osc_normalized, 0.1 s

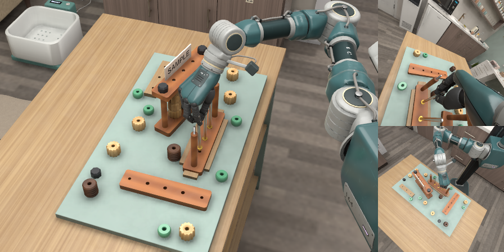R 350 -375 166, 0 0 -100, 85 53 0, 0, tips 15 41 125, 24 53 126, 6 54 126, -10 41 61, -21 40 56. Base. Camera 553 494 1064, -14 -68 -72, -98 20 0

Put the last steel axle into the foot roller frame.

[-0.002, -0.003, -0.010, 0.000, 0.000, 0.000, 1.00, 0.000, 0.000, 0.000, 0.000, 0.000, 0.000, 0.000, 0.000, 0.000, 0.000, 0.000, 0.000, 0.000, 0.000, 0.000, 0.000, 0.000, 0.000]
